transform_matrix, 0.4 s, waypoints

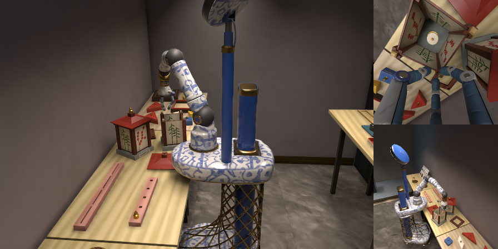R 333 -385 247, 1 1 -100, 97 25 2, 22, tips 0 -19 147, 16 10 146, -16 10 147. Base. Camera -48 1488 920, 12 -91 -39, -99 -12 -3
matrix: -0.252 0.968 0.014 0.333 0.968 0.251 0.011 -0.385 0.008 0.016 -1.000 0.247; gripper: 0.022; thumb: 0.000 -0.019 0.147; index: 0.016 0.010 0.146; middle: -0.016 0.010 0.147
base: 0.000 0.000 0.000

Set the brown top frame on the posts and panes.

matrix: -0.252 0.968 0.014 0.333 0.968 0.251 0.012 -0.386 0.008 0.017 -1.000 0.247; index: 0.016 0.010 0.147; middle: -0.016 0.009 0.146
base: -0.023 -0.073 0.000
